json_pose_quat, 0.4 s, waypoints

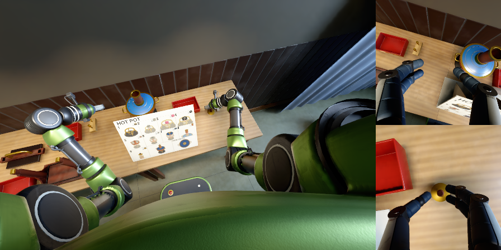R 594 -294 71, 39 -1 -92, -2 -100 1, 28, tips 0 -23 145, 12 22 147, -12 22 147. L 542 351 322, 55 15 -82, 27 -96 0, 58, tips 0 38 146, 12 -37 147, -12 -37 147. Base. Camera 95 -13 907, 43 -10 -90, -22 -98 0
{"right": {"position": [0.594, -0.294, 0.071], "rotation": [0.005, 0.980, -0.009, 0.198], "gripper": 0.028, "thumb": [0.000, -0.023, 0.145], "index": [0.012, 0.022, 0.147], "middle": [-0.012, 0.022, 0.147]}, "left": {"position": [0.542, 0.351, 0.322], "rotation": [0.039, -0.945, -0.131, -0.298], "gripper": 0.058, "thumb": [0.000, 0.038, 0.146], "index": [0.012, -0.037, 0.147], "middle": [-0.012, -0.037, 0.147]}, "base": [0.000, 0.000, 0.000]}

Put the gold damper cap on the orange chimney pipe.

{"right": {"position": [0.595, -0.294, 0.036], "rotation": [0.001, 0.980, -0.010, 0.199], "gripper": 0.027, "thumb": [0.000, -0.023, 0.146]}, "left": {"thumb": [0.000, 0.038, 0.145]}}
